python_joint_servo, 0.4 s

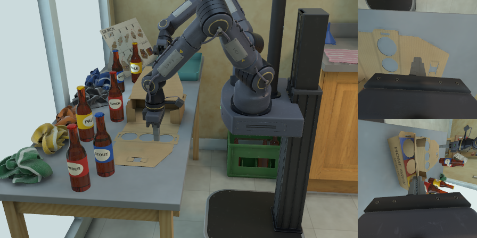R joints 31 33 29 103 18 50 -17, 461 -121 188, 3 75 -66, 1 66 75, 1. L joints 37 32 22 111 -44 41 14, 408 321 63, 1 -6 -100, 3 100 -5, 0. Torso joints 533. Base. Camera 177 1523 719, 11 -90 -43, -99 -12 -1
right.servo_j([0.533, 0.579, 0.497, 1.796, 0.309, 0.869, -0.290])
right.gripper.move(0.001)
left.servo_j([0.645, 0.565, 0.384, 1.935, -0.769, 0.723, 0.244])
left.gripper.move(0.000)
torso.move(0.533)
base.move(0.000, 0.000, 0.000)

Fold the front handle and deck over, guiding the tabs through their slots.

right.servo_j([0.521, 0.580, 0.490, 1.798, 0.298, 0.861, -0.278])
right.gripper.move(0.000)
left.servo_j([0.705, 0.681, 0.353, 1.644, -0.758, 0.839, 0.045])
